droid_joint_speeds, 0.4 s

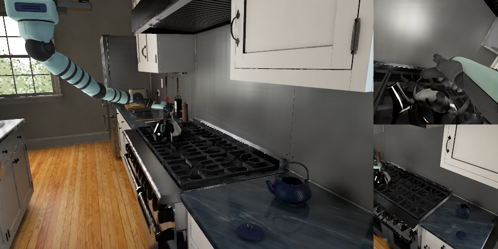R joints -43 49 34 57 -21 28, 672 326 183, 52 7 -85, 75 -51 42, 0, tips 56 100 78, 22 57 88, 5 49 75, -12 51 78, -30 54 80. Torso joints 471. Base. Camera 186 -1335 516, 34 91 -23, 94 -35 -2

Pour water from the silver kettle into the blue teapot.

[0.00, -0.01, 0.11, 0.03, -0.05, -0.09, 1.00, 0.000, 0.000, 0.000, 0.000, -0.002, -0.002, 0.000, 0.000, -0.003, 0.000, -0.003, -0.007, 0.001, -0.003, -0.004, 0.000, 0.000, 0.000, 0.000]
